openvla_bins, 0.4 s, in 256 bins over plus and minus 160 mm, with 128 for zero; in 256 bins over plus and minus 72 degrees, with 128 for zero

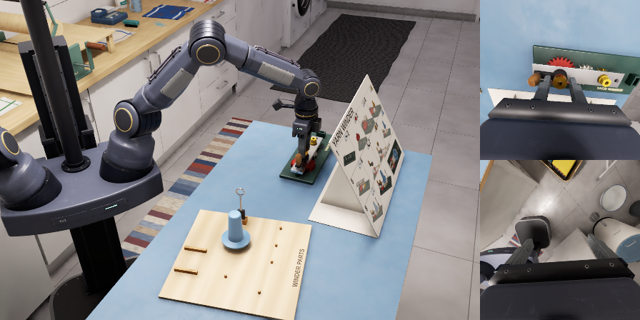R -747 112 942, 3 82 57, -91 26 -32, 110. L 198 -31 1497, 3 83 56, 40 -52 75, 37. Base. Camera 1768, -4 -82 -57

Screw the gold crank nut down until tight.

128 128 128 128 128 128 255 128 128 128 128 128 128 1 128 128 128
